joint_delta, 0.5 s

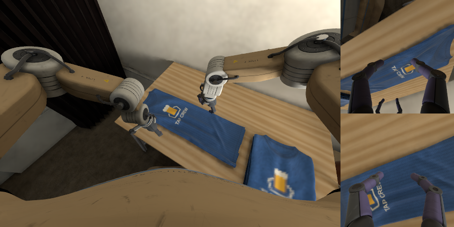R joints 92 10 -120 82 -66 -14 -53, 479 -205 113, 29 -18 -94, -79 -60 -13, 62, tips 0 -40 146, 0 39 147. L joints 85 10 -108 112 -68 -29 43, 345 74 118, 27 -15 -95, 81 58 14, 62, tips 0 40 146, 0 -39 146. Torso joints 591. Base. Head 0 57. Camera 88 0 646, 54 0 -84, 0 -100 0

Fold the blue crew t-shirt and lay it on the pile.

R476394446362531516352502t500499500i500501500 L455403509403516452624502t500500500i500499500 T498 B500500500
